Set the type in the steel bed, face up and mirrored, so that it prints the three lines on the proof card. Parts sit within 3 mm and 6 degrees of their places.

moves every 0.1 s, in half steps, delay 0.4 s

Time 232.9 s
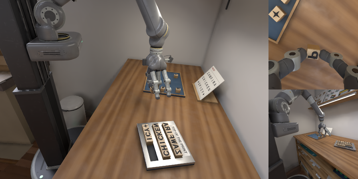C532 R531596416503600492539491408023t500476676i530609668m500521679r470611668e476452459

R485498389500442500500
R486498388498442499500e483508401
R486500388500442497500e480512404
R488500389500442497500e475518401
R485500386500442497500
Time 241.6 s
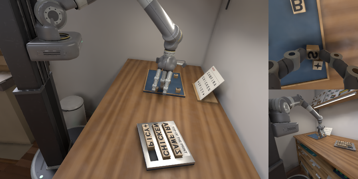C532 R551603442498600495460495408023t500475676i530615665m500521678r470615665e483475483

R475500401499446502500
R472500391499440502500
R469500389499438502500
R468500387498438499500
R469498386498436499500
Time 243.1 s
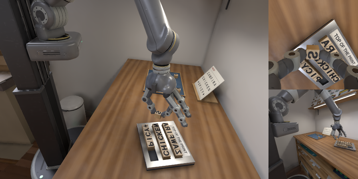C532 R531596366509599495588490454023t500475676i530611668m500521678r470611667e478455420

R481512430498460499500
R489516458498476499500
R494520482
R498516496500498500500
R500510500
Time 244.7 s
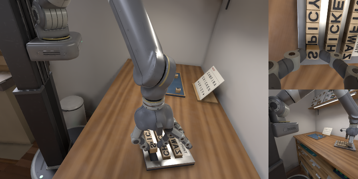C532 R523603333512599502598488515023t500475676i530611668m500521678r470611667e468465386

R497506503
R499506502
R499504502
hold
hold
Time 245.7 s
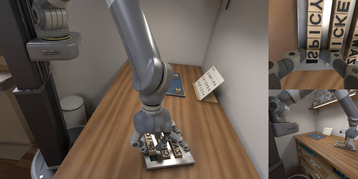C532 R522607334512599502598488515023t500475676i530611668m500521678r470611667e469467384

hold
Ri500502499m500502500r500502499
R500494500i500507495r500507495
R500484500i500510493r500510493
R499468502i500510492r500510493
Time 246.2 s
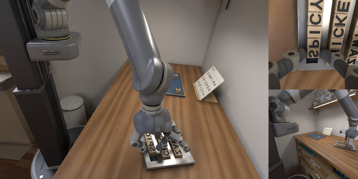C532 R522607334512599502598488515027t500473676i530611668m500523678r470611667e469467384

R500458503t500499500i500507494m500501500r500507494
R503460515500502500500i500504496
R505470531500506500500i500503497r500503497
R511484557500510503500
R515494584500514503500r500505496
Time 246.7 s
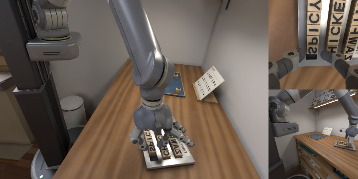C532 R522602334512599502598488515029t500473676i530621660m500525678r470622659e468465386

R519500604500516503500r500505496
R518500611500518503500e524476576
R518500614500518503500
R520500615500518503500
R520500615500518503500
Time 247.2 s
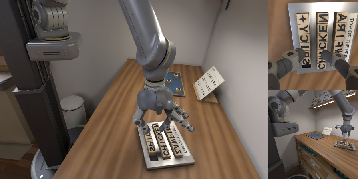C532 R525597349511599501599489506030t500472676i530624657m500525678r470622659e468457395

R519500612500518503500
R518500614500518503500
R518500614500518503500
R521500613502518501500
R521500613502518501500
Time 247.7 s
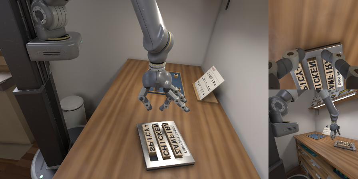C532 R530597381509600499599491488030t500472676i530624657m500525678r470623658e474451417

R519500612500518503500
R518500614500518503500
R519500612502518501500
R519502604502518501500
R515510584502514501500
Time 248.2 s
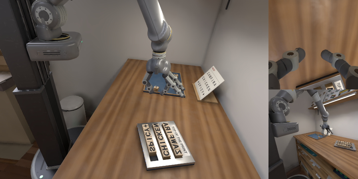C532 R536597413507600498595493470030t500472676i530624657m500525678r470623658e476450439

R510518562502510501500
R507522535
R502524513
R500516503
R498508499
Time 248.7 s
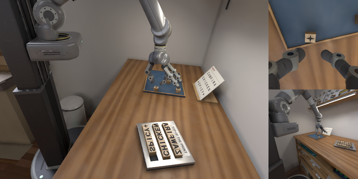C532 R540598440505600497589494455030t500472676i530624657m500525678r470623658e476452459

hold
hold
R501500498
hold
R500502500
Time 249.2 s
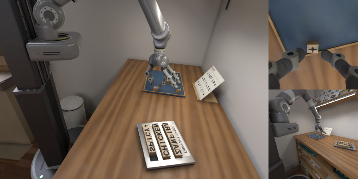C532 R541603443505600498589495454030t500472676i530624657m500525678r470623658e478456462

R500510500
R500520500
R500524500e512518508
R500522500e510516506
R499516502
R500508500t500504500m500495500
Rt500505500m500494500
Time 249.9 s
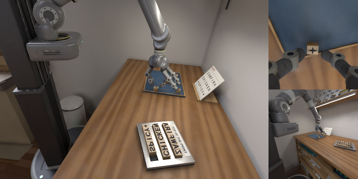C532 R541605443505600498589495454030t500472676i530624657m500525678r470623658e480457461

Rt500505500
Rt500502500m500499500
Rt500502499i500498502m500495498r500500499
Ri500495505m500494498r500497502
Rt500503499i500493506m500493498r500496503
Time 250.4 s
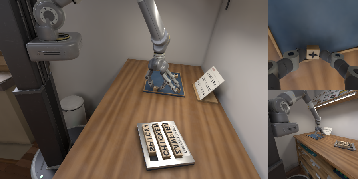C532 R541609443505600498589495454025t500474676i530624657m500522678r470623658e482460462

R500492500t500504499i500492506r500498502
R500480500i500496503
R500462500i500495504m500495498r500502498
R500448497i500495504r500501499
R497450485500498500500
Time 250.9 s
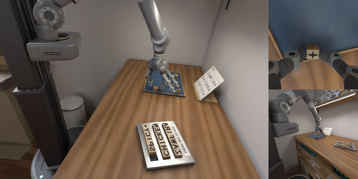C532 R541609443505600498589495454023t500475676i530619662m500521678r470616665e482460462

R495462469500496500500i500498501
R491480437500490500500
R488494410500486500500
R484500391498484499500i500499500
R482500384498482499500
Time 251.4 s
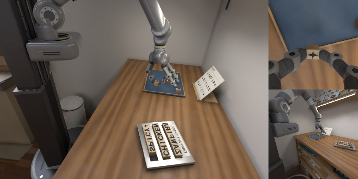C532 R540597441505600498589494455022t500475676i530612667m500521678r470614666e476453461

R482500381498482499500
R482500381500482497500
R482500381500482497500
R480498379498482499500
R482498381498482499500
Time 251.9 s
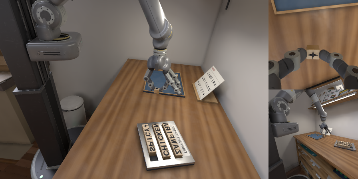C532 R536596414507600498595493469022t500475676i530610667m500521678r470614666e476450445

R482500381500482497500
R480500379500482497500
R482500381500482497500
R483500382500482497500e489524427
R482500381500482497500
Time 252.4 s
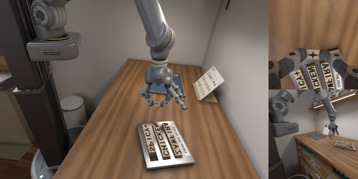C532 R531596380509600499599491487022t500475676i530610667m500521678r470614666e475451421

R483500382500482497500
R483502388500484497500
R485508410498488499500
R490514436498490499500
R496518465
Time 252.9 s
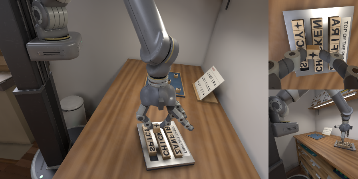C532 R526596347511599501599489505022t500475676i530610667m500521678r470614666e471457399

R498518487
R500512497498500499500
R500506500
hold
hold
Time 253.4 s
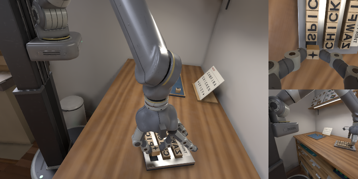C532 R523599328512599502598488514022t500475676i530610667m500521678r470614666e468466385

R502500501
hold
R500502500500498500500
R500508500
R502518501500498500500
R502520504500498500500
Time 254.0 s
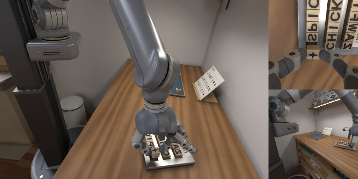C532 R523601328512599501598488514022t500475676i530610667m500521678r470614666e468467384

R499518504
R497514503
R499508502
R498506499
R497506500
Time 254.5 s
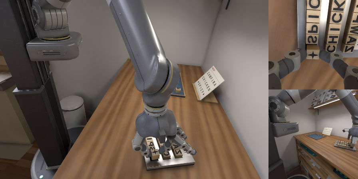C532 R524604328512599502598488516022t500475676i530610667m500521678r470614666e469469383

R497506500
R500504500
hold
R500500500
hold
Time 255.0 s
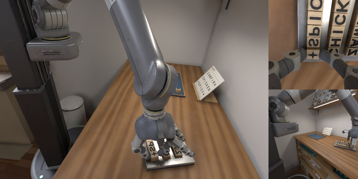C532 R523607328512599502598488516022t500475676i530610667m500521678r470614666e469470382

hold
Rt500502499m500498499r500502499
Rt500499500m500499500r500501500
Rt500498500m500501500
Rt500497500m500502500
Rt500498500
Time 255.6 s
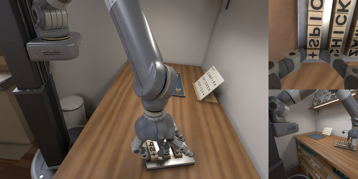C532 R523607328512599502598488516022t500475676i530610667m500521678r470614666e469470382

hold
R500492500t500501500i500506496m500502500r500505496
R500480500t500501500i500507495r500506495
R500458500i500509494r500507495
R500430500i500508494
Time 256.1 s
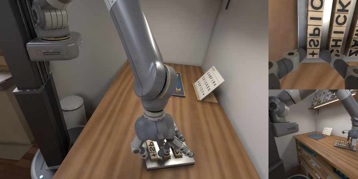C532 R523607328512599502598488516027t500473676i530610667m500523678r470613667e469470382

R502410507t500492500i500507495m500508500r500505496
R503406518500500503500t500483500i500504496m500516500r500506494
R507414535500500506500t500476500i500503498m500524500
R514424557501500508500t500477500m500522500r500503497
R518448577499500510500r500503497
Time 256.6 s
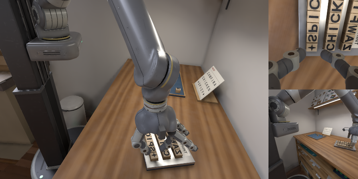C532 R523598328512599501598487516028t500473676i530620661m500525678r470618663e467465385

R519476588498500511500i500504496r500503497
R517494584499500513500r500503497
R517500573499500510500r500503497
R511500552499500507500r500506495
R505500528i500504496
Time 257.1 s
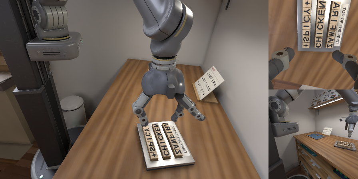C532 R526576340508600501598492516079t500449676i530622659m500550678r470620661e464451399

R502502513r500505496
Rr500503497
Ri500503497
hold
hold
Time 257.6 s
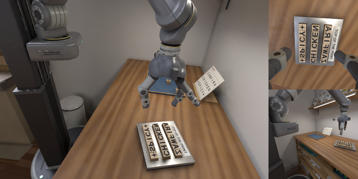C532 R529575357500600499599500516084t500445676i530622660m500552678r470622660e468448409

hold
hold
Ri500503497
hold
hold
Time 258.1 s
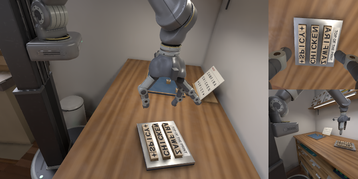C532 R529576358500600500599500516084t500445676i530621660m500552678r470624657e468448409

Ri500503497
hold
hold
Ri500503497
hold
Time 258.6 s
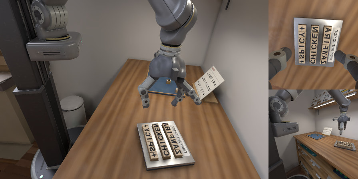C532 R529576358500600500599500516084t500445676i530620661m500552678r470624657e468448409

Ri500503497
Ri500507494
Ri500507494
done
